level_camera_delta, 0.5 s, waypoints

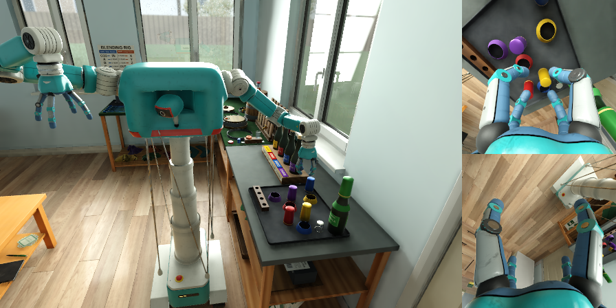R -510 245 743, 0 100 0, 99 0 14, 126, tips 0 -73 123, 72 0 123, 0 72 123, -72 0 123. L 363 579 1020, 8 100 -1, 92 -7 38, 46, tips 0 30 123, 29 0 124, 0 -30 124, -30 0 123. Base. Camera 793, 1 44 90, 100 -2 0

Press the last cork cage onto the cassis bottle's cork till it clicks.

R500500500t500500500i500500500m500500500r500500500 L509575375498474496499t500500500i501500500m500500500r500500500 B500500500
